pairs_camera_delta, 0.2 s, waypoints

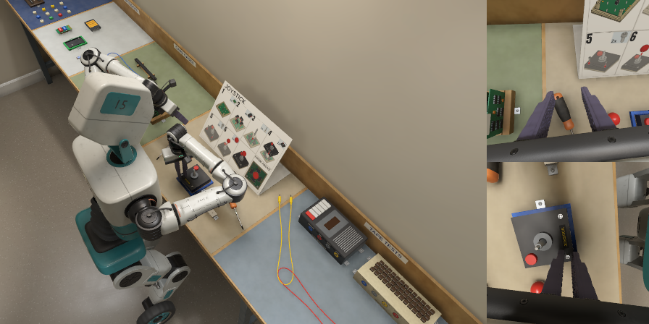R -259 48 1736, -5 59 80, -93 26 -25, 14. L -275 -194 1812, 35 34 87, 68 55 -49, 50. Base. Camera 1483, 5 -60 -80

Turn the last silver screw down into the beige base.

R: position x=+0 y=+0 z=+0 rotation rx=+0.6 ry=-7.4 rz=-9.9 grip=-14 | L: position x=+0 y=+0 z=+0 | base forward=+0 left=+0 turn_left=+0.0
